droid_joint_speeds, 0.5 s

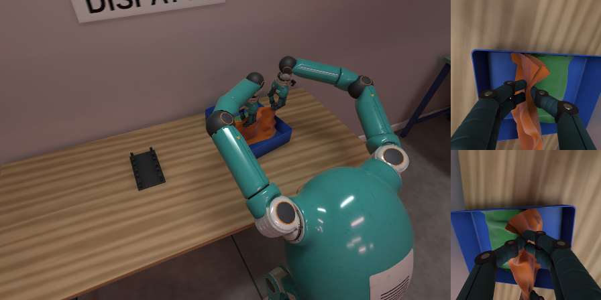R joints 125 55 -80 78 100 -91 -136, 607 -139 178, 17 1 -99, -98 -11 -16, 0, tips 0 -9 145, 12 4 146, -12 4 146. L joints 136 41 -96 74 -69 82 66, 585 31 160, 16 1 -99, 98 12 16, 0, tips 0 11 145, 12 -7 147, -12 -5 147. Torso joints 410. Base. Camera -220 561 977, 61 -33 -72, -46 -89 1

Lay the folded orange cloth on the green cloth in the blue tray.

[-0.04, -0.08, 0.00, -0.16, -0.07, 0.06, -0.09, 1.00, 0.000, 0.000, 0.000, 0.000, 0.000, 0.000, 0.000, 0.000, 0.000, -0.04, -0.04, -0.02, -0.10, -0.08, -0.05, -0.06, 1.00, 0.000, 0.000, 0.000, 0.000, 0.000, 0.000, 0.000, 0.000, 0.000, 0.000, 0.000, 0.000, 0.000]
